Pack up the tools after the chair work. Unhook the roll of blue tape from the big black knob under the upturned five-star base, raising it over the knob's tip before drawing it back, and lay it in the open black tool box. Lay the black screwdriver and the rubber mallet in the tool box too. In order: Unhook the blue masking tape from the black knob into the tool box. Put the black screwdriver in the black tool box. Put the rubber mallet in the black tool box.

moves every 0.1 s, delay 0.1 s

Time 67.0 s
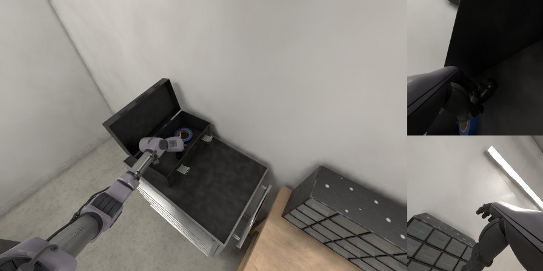C551 R603634235551564557547423544096t515475617i527618617m505619618r483618614l458614595e540638123 L467702389501586551400506493019t516470624i522434625m505436625r488457556l472460551e424641289 E535551

L500506500
L500505500
L500505500
L500506500t500484495i500508498
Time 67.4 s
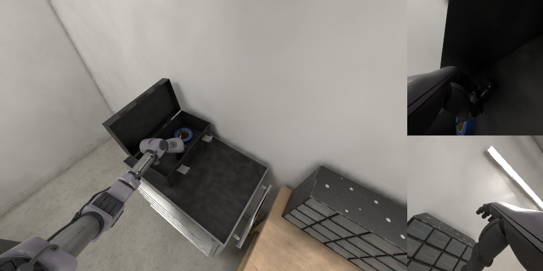C551 R603634235551564557547423544096t515475617i527618617m505619618r483618614l458614595e540638123 L467704389501586552400506493019t516470624i522434625m505436625r488457556l472460551e425641289 E535551

L500500500
L500499499
hold
hold
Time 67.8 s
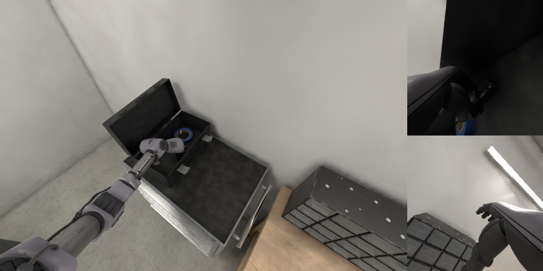C551 R603634235551564557547423544096t515475617i527618617m505619618r483618614l458614595e540638123 L467704389501586552400506493019t515470624i522434625m505436625r488457556l472460551e425641289 E535551

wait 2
Lt501486496i500506499m500507498
Lt500494498i500503499m500503499
Lt500501500i500500499m500500499
Li500499500m500499500
